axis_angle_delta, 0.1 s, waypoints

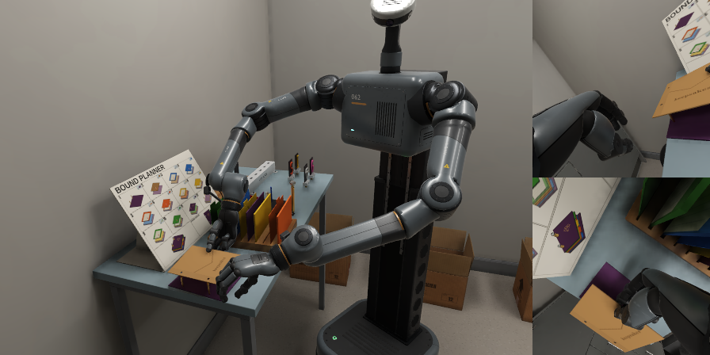R 672 -171 71, 86 43 -27, -24 -12 -96, 0, tips 16 42 122, 24 54 125, 6 54 124, -14 43 56. L 735 39 78, 42 -28 -86, -81 32 -50, 26, tips 17 -26 124, 25 -68 125, 6 -68 125, -14 -68 121. Base. Camera 1095 661 639, -58 -74 -35, -77 63 -5

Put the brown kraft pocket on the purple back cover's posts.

right position: -0.1 -0.3 -0.3; rotation: -0.88 -0.25 0.41 0.3; thumb: 0.7 3.7 -2.3; index: -0.2 -2.2 -1.1; middle: 0.0 -1.7 -1.0; ring: 0.0 0.0 0.0
left position: 0.0 0.0 0.0; rotation: -0.95 0.19 0.24 0.3; gripper: 2.5; thumb: 0.0 0.0 0.0; index: 0.0 0.0 0.0; middle: 0.0 0.0 0.0; ring: 0.0 0.0 0.0
base: 0.0 0.0 0.1
